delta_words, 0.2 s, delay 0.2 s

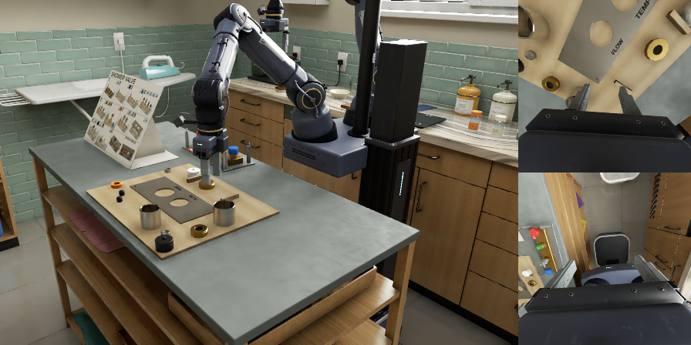R 59 217 1783, 0 100 0, 76 0 65, 110. L -122 461 1087, 0 100 0, 35 0 94, 54. Base. Camera 563, 0 38 92, 100 -1 0

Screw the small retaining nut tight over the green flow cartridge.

R right 0 L left 14 down 11 near 117 ccw 43 B500500500
